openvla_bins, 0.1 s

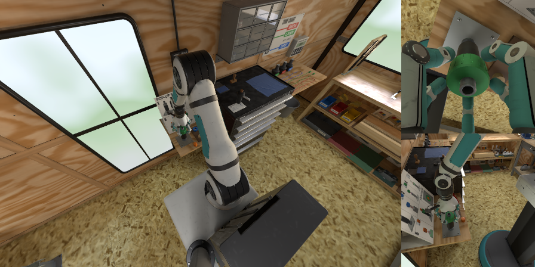R -128 -28 969, 0 58 82, 100 -6 4, 65, tips 0 -41 147, 38 -13 146, 23 33 146, -24 33 146, -38 -13 146. Camera 912, 0 -57 -82

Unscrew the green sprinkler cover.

128 128 128 128 131 132 106 128 128 128 128 128 128 128 128 128 128 128 128 128 128 128
